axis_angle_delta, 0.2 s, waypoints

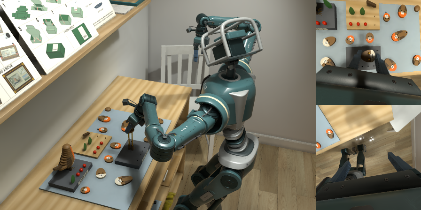R 287 -302 1187, 0 0 -100, 0 -100 0, 110. L 400 290 1013, 47 -3 -88, -8 -100 0, 39. Base. Camera -300 1431 1979, 37 -76 -53, -89 -45 2

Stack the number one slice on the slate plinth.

right position: 0.0 0.0 0.0
left position: 0.0 0.0 -3.6; gripper: 2.9
base: 0.0 0.0 0.0
